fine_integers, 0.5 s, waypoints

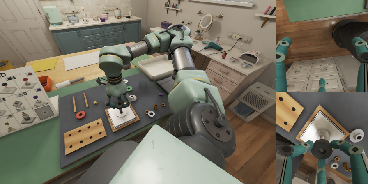R 358 -262 133, 0 1 -100, -22 -98 -1, 44, tips 0 -30 146, 26 15 146, -27 15 146. L 367 355 261, 0 0 -100, 0 -100 0, 142, tips 0 82 147, 71 -41 147, -71 -41 147. Base. Head -51 45. Camera 76 -63 550, 44 -55 -71, -77 -63 0
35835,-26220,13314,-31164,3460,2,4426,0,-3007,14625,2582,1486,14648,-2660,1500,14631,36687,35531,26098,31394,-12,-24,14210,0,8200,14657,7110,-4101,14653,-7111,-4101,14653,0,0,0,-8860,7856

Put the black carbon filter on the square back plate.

35865,-26251,7415,-31172,3461,8,2928,0,-1958,14259,1197,761,14147,-1190,679,14056,36628,35538,26119,31395,-11,-10,14210,0,8201,14657,7111,-4102,14653,-7111,-4102,14653,8,7,-5,-8854,7855
